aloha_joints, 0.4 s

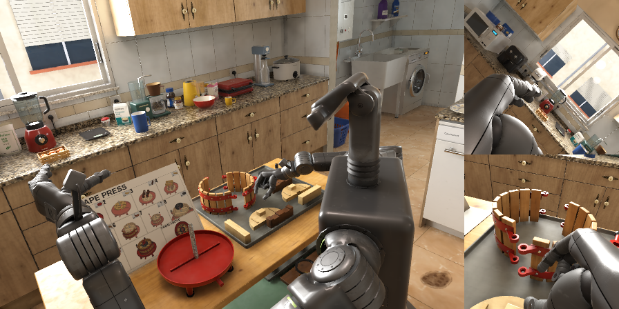R joints -48 61 40 127 47 -37 66, 383 -411 920, 38 40 -83, 86 -49 16, 21, tips 15 22 125, 15 72 126, 6 44 74, -10 40 66, -21 39 59. L joints 59 41 -1 102 73 -59 77, 541 261 1354, 36 -93 2, -92 -36 -16, 96, tips 15 12 123, 21 -106 124, 4 -106 125, -13 -107 122, -28 -104 102. Torso joints 293. Base. Camera 13 671 1622, 37 -83 -41, -93 -36 -10
[1.029, 0.716, -0.011, 1.783, 1.272, -1.024, 1.342, 1.00, 0.015, 0.012, 0.123, 0.021, -0.106, 0.124, 0.004, -0.106, 0.125, -0.013, -0.107, 0.122, -0.028, -0.104, 0.102, -0.846, 1.073, 0.697, 2.219, 0.814, -0.647, 1.149, 0.22, 0.015, 0.022, 0.125, 0.015, 0.072, 0.126, 0.006, 0.044, 0.074, -0.010, 0.040, 0.066, -0.021, 0.039, 0.059, 0.293, 0.000, 0.000, 0.000]

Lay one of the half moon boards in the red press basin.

[1.032, 0.717, -0.012, 1.782, 1.272, -1.025, 1.342, 1.00, 0.015, 0.012, 0.123, 0.021, -0.106, 0.124, 0.004, -0.106, 0.125, -0.013, -0.107, 0.122, -0.028, -0.104, 0.102, -0.802, 1.050, 0.582, 2.174, 0.969, -0.598, 1.115, 0.22, 0.015, 0.021, 0.125, 0.015, 0.072, 0.126, 0.006, 0.044, 0.074, -0.010, 0.041, 0.066, -0.021, 0.039, 0.059, 0.292, 0.000, 0.000, 0.000]
